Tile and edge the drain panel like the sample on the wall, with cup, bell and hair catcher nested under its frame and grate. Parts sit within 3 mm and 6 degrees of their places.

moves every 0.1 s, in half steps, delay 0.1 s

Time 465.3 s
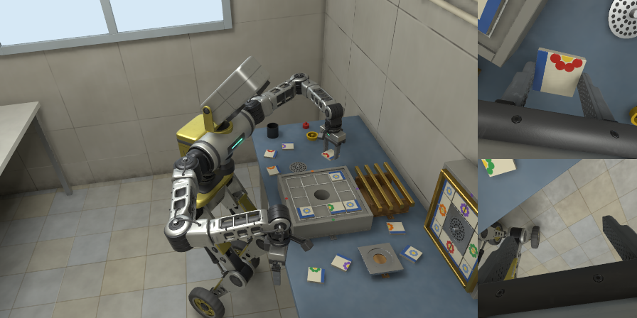C537 R509747441500600500477500403110e438707444 L576758592500600500450500587055e552703660

L477494459498538501500
L476496460498538501500
L476496460500538500500
L476496460500538500500
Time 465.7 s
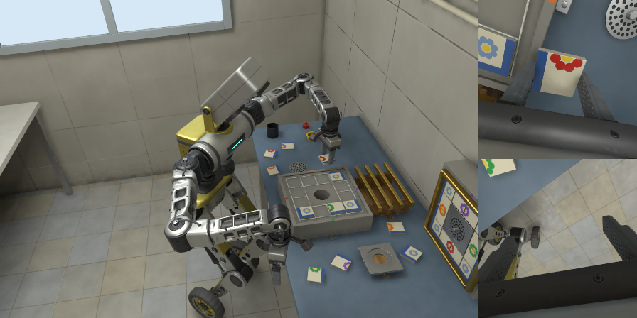C537 R509747441500600500477500403110e438707444 L571757583499600500477500597055e556701654

L476496460500538500500
L476496460500538500500
L476494457499536498500
L476496457499536498500e517486461
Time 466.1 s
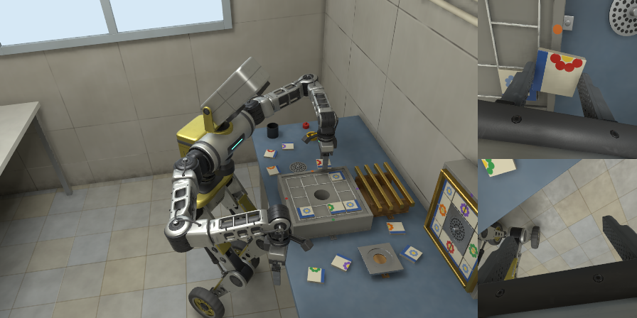C537 R509747441500600500477500403110e438707444 L565756573500600500509500600055e561699644

L476496460500538500500e515484460
L476496460500538500500
L476498460498538501500
L476498460498538501500
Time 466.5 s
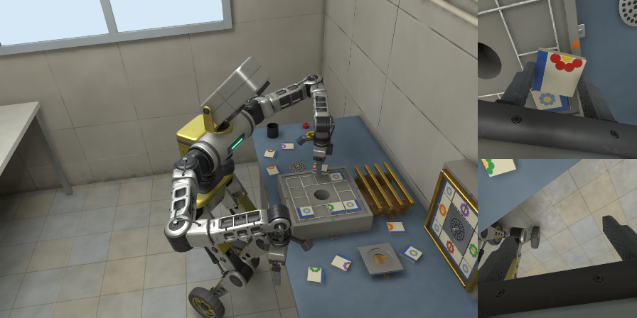C537 R509747441500600500477500403110e438707444 L560755565500600500534500594055e564697637

L476496460500538500500
L477496459500536500500
L477498459500536500500
L476498460500538500500e506490452
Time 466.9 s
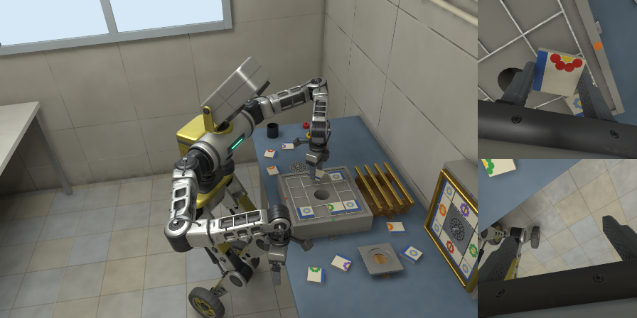C537 R509747441500600500477500403110e438707444 L555754557500600500559500581055e566696628

L476498460500538500500
L476498460500538500500
L474500459500538500500
L476500460500538500500
